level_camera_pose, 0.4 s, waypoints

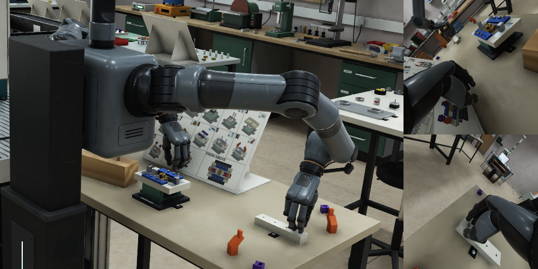R 320 687 1493, -1 100 0, -55 -1 -84, 19, tips 17 29 123, 25 64 125, 6 64 124, -13 40 67. L -38 692 1905, 1 100 0, -66 0 75, 19, tips 17 -29 123, 25 -64 125, 6 -64 125, -13 -41 67. Base. Camera 734, 2 29 96, 100 -8 0
R580672623499600500445499416019t500500500i500500500m500500500r500500500 L491673726501600500434500575019t500500500i500500500m500500500r500500500 B500500500

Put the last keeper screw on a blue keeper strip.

R580673623499600500445500416019m500501500r500500499 L490673726500600500433500574020i500499500
